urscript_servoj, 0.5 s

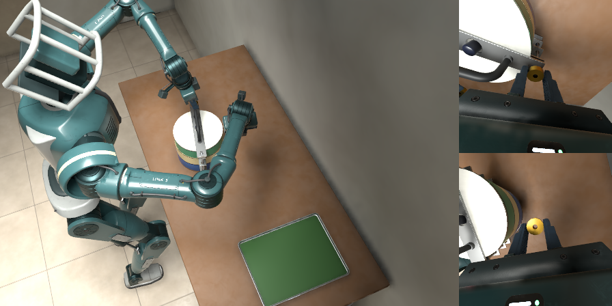R joints 87 32 -92 84 -84 69 -27, 536 -88 169, 7 30 -95, 98 -21 1, 29. L joints 103 31 -109 114 -97 72 80, 432 89 176, 21 -1 -98, 5 100 0, 29. Torso joints 409. Base. Camera 184 -908 1435, 19 50 -85, 93 -38 -1
servoj([1.5200, 0.5546, -1.6123, 1.4685, -1.4723, 1.2129, -0.4681]) # right
rq_move(188) # right
servoj([1.7981, 0.5417, -1.9089, 1.9850, -1.6911, 1.2554, 1.4047]) # left
rq_move(188) # left
set_torso([0.409])
set_base([0.000, 0.000, 0.0000])

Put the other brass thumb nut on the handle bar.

servoj([1.5450, 0.7101, -1.5680, 1.7481, -1.3862, 1.3239, -0.7110]) # right
rq_move(254) # right
servoj([1.7942, 0.5399, -1.9115, 1.9829, -1.6921, 1.2529, 1.4041]) # left
rq_move(254) # left
